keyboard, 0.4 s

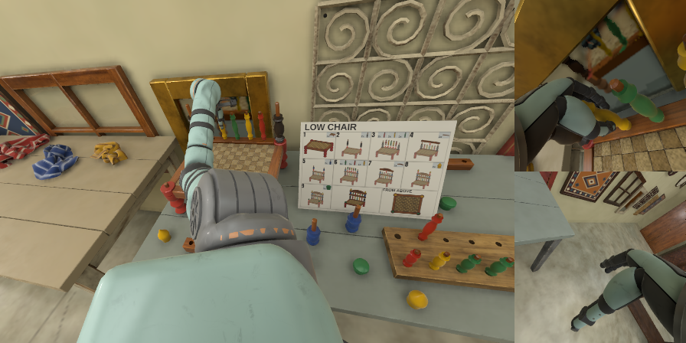R 499 307 -221, -1 100 -1, 99 1 15, 81, tips 13 -10 103, 18 89 104, 3 90 105. L -203 429 733, -2 100 2, 18 2 -98, 18, tips 12 -23 104, 20 -53 105, 5 -54 105. Base. Head 81 43. Camera 641, -10 69 71, 99 14 0

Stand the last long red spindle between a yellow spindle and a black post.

L> d1 r53 s1 z13 thumb 0 5 0 index 0 -6 0 middle 0 -6 0
